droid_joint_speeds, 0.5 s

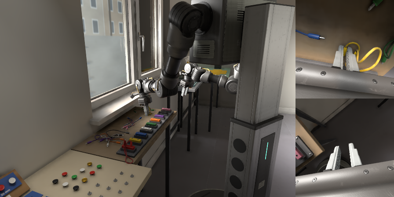R joints 16 5 -32 100 33 -96 -14, 530 -158 847, 32 0 -95, 20 -98 7, 22. L joints 27 -8 -6 62 12 -95 32, 549 156 753, -11 -8 -99, 58 -81 0, 9. Torso joints 830. Base. Camera -579 838 1235, 82 -50 -27, -53 -85 -2

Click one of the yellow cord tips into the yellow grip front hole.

[0.00, 0.00, 0.00, 0.01, 0.00, 0.00, 0.00, 0.80, -0.05, 0.02, -0.09, 0.15, 0.03, -0.05, 0.04, 1.00, 0.000, 0.000, 0.000, 0.000]
